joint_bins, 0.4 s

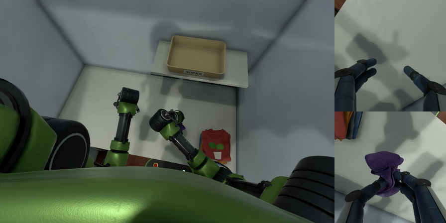R joints -55 -2 105 -48 -107 -81, 365 20 176, 16 0 -99, -57 81 -10, 6, tips 0 -13 143, 12 11 146, -12 9 146. L joints 3 -14 117 -26 -72 -139, 422 283 171, 0 0 -100, 74 67 0, 56, tips 0 37 146, 12 -36 147, -12 -36 147. Torso joints 765. Base. Camera 90 12 967, 39 7 -92, 19 -98 0

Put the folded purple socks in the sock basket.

137 131 159 115 136 76 0 128 128 128 128 128 128 128 128 128 128 128 128 128 128 128 113 128 128 128 128 128 128 128 128 128 128 128 128 128
